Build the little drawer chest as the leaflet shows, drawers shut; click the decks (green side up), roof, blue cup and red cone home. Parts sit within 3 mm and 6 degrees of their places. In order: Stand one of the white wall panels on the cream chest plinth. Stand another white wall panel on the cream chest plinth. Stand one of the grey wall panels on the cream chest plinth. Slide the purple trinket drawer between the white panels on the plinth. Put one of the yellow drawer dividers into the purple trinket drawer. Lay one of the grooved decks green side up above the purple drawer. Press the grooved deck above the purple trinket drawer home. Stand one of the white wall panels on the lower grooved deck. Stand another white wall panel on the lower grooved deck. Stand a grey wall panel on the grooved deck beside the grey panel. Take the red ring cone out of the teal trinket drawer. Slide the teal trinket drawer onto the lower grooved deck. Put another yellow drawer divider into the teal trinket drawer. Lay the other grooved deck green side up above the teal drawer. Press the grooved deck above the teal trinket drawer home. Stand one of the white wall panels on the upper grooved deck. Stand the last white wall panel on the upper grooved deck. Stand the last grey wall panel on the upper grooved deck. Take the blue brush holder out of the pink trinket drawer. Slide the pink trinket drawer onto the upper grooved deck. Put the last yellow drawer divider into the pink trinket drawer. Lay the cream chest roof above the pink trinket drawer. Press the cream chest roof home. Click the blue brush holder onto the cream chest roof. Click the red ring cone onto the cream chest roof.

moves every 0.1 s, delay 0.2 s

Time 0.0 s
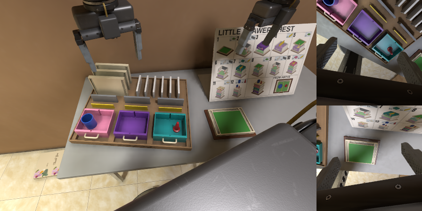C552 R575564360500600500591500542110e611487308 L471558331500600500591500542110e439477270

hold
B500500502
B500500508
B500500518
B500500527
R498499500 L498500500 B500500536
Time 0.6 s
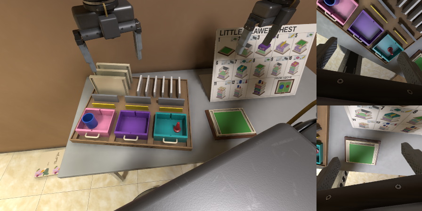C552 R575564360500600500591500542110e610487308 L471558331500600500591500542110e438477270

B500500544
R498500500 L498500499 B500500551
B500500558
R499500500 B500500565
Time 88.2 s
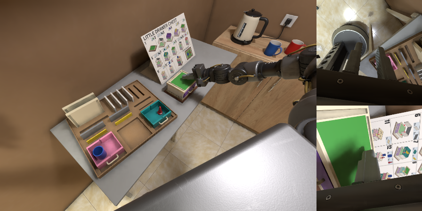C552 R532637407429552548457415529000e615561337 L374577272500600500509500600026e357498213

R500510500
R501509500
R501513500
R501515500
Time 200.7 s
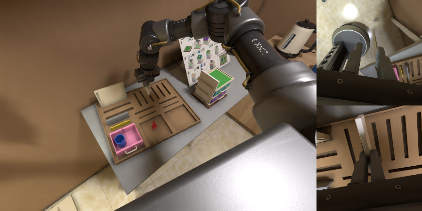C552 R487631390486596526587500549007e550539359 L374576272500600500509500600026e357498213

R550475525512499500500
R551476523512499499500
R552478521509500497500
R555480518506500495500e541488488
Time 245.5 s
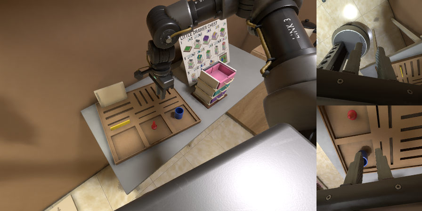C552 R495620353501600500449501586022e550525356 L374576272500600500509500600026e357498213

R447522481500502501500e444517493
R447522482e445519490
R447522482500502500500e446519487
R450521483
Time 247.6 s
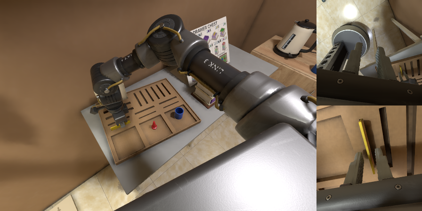C552 R454653340500600500454500589022e506551346 L374576272500600500509500600026e357498213

hold
R500500500500500500478
hold
hold
hold
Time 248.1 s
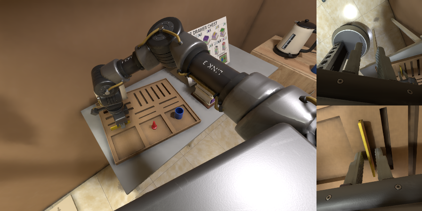C552 R454654340500600500454500589010e505553346 L374576272500600500509500600026e357498213

hold
hold
R501494500e500492500
R501487500
R501477501
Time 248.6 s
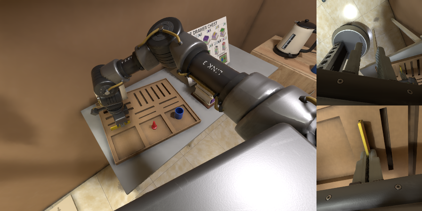C552 R454654340500600500454500589003e505553346 L374576272500600500509500600026e357498213

R505472502500501500500
R514472506500505500500
R526476510500509500500
R538477516499513500500
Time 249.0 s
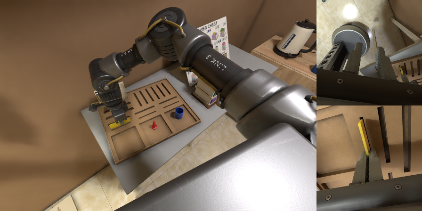C552 R455645340500600500455500589003e509544348 L374576272500600500509500600026e357498213

R546475519499516500500e548480518
R549474520499517500500e552479516
R550473520500517500500e551479512
R550473520500517499500
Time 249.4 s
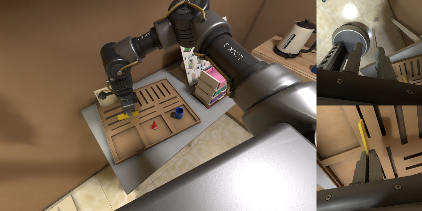C552 R470635346499600500472500596003e527537354 L374576272500600500509500600026e357498213

R550473520500517499500
R550474521500517500500
R550475521500517500500
R551477521499517500500e551485496
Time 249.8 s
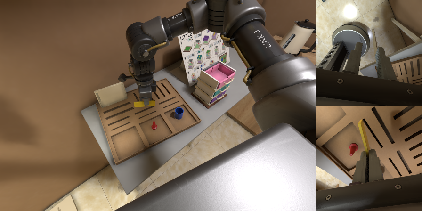C552 R487626354500600500492500600003e543532357 L374576272500600500509500600026e357499213

R551478521499517499500
R551480522500517499500
R552482522500518499500e546484488
R554484522500518500500e545485485
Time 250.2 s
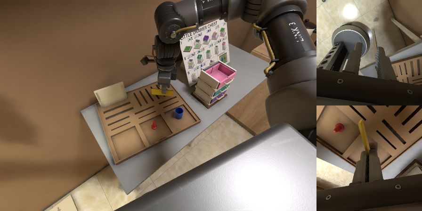C552 R509616363499600500518500598003e569525355 L374576272500600500509500600026e357498213

R554485522500517500500e543491485
R554488522500517500500e542498485
R554489523500517500500
R555491523500518499500
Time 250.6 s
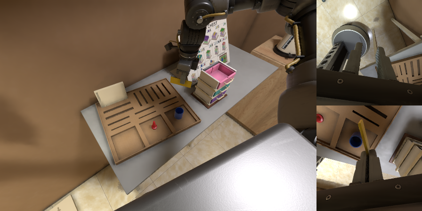C552 R531609372499600500541501591003e587521349 L374576272500600500509500600026e357498213

R554491523500517499500
R555492522500517499500
R555492522501517499500
R552493522501516499500e520501488
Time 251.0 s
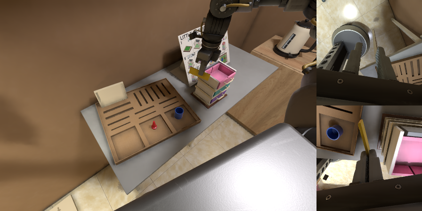C552 R552606380499600499561501579003e600523343 L374576272500600500509500600026e357498213

R546495520500514499500
R535503516500511499500
R524512510500508499500
R512517505501504499500
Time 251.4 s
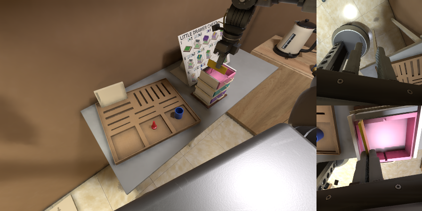C552 R572603389499600499577501564003e606524340 L374576272500600500509500600026e357498213

R504515502
R500509500
hold
R499500500
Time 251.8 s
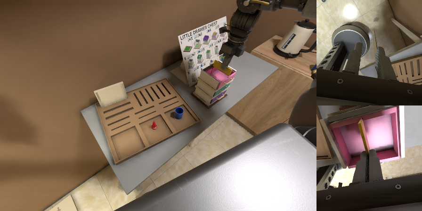C552 R577609390500600500580500560003e607527340 L374576272500600500509500600026e357498213

hold
hold
R500501500500500501500
R500503501
R499504501499500501500
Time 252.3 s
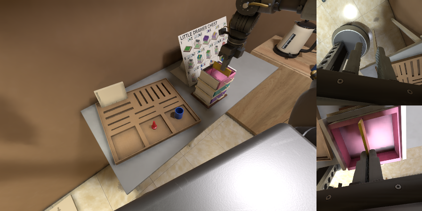C552 R576610390500600500580500560003e608528340 L374576272500600500509500600026e357498213

R499505501
R499506500
R500500500
hold
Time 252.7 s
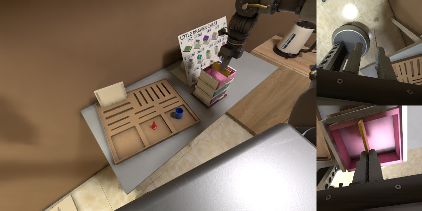C552 R576611391499600500580501560003e607528341 L374576272500600500509500600026e357498213

hold
hold
hold
hold
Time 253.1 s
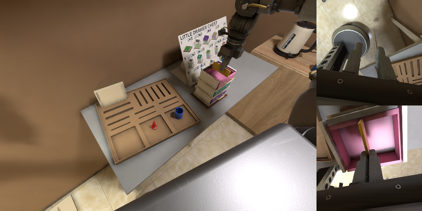C552 R576611391499600499580501560003e607528341 L374576272500600500509500600026e357498213

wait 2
R500501499500499499500
R500502499
R500503500
R500504500
R500505500
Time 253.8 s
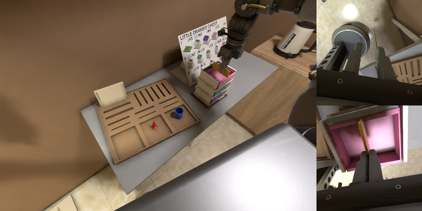C552 R576611391500600499579500561003e607528341 L374576272500600500509500600026e357498213

R500506500
R500506500
R500506500
R500506500
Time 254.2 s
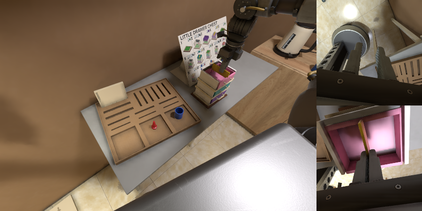C552 R576613391500600499579500561003e607529341 L374576272500600500509500600026e357498213

R500506500
R500505500
R500505500
R500506499
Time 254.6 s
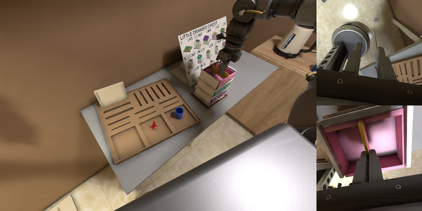C552 R576616391500600499579500561003e607531341 L374576272500600500509500600026e357498213

R500506499
R500506500
R500505500
R500505500
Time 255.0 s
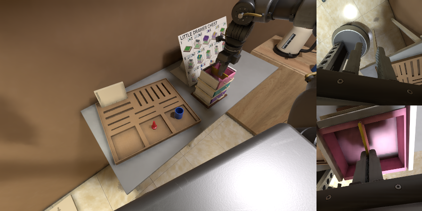C552 R576618391500600499579500561003e607532342 L374576272500600500509500600026e357498213

R500504500
R500504500
hold
R500500500
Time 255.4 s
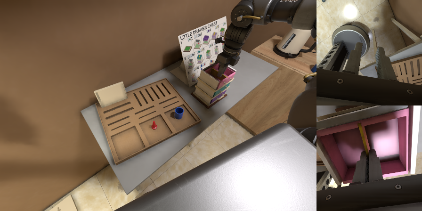C552 R576620391500600499579500561003e607533342 L374576272500600500509500600026e357498213

hold
hold
hold
hold
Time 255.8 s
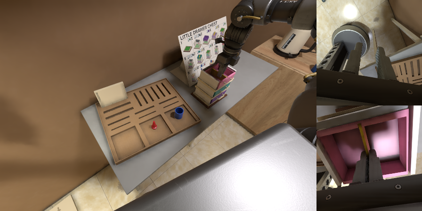C552 R576620391500600499579500561003e607533342 L374576272500600500509500600026e357498213

hold
R500500500500500500513
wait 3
R500500499
hold
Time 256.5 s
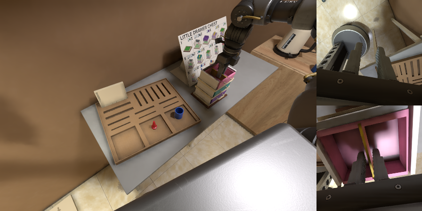C552 R576620391500600500579500561016e607533342 L374576272500600500509500600026e357498213

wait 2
R500494500
R500487500
R500477500
R498472500500500500540
R488475499500496500540
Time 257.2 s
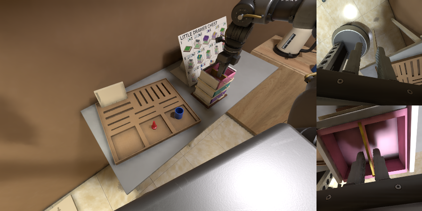C552 R576618391500600499579500561016e607532341 L374576272500600500509500600026e357498213

R476482499500492500540
R461488499500487501533
R450491499500484502500e474488512
R444493498500482502500e469487513
